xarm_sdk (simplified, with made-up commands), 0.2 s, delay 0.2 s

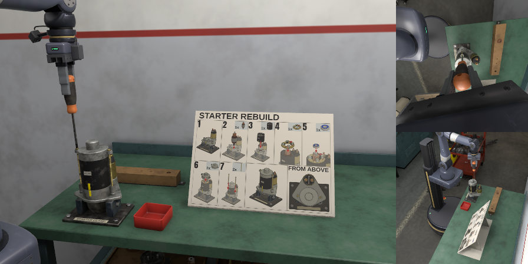R 396 -2 367, 1 1 -100, 92 39 1, 31. Camera -300 -674 495, 88 38 -27, 39 -92 -2
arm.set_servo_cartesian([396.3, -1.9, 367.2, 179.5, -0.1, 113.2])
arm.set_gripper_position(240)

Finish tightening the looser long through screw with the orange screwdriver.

arm.set_servo_cartesian([398.1, -6.5, 385.8, 179.8, -0.1, 129.1])
arm.set_gripper_position(174)
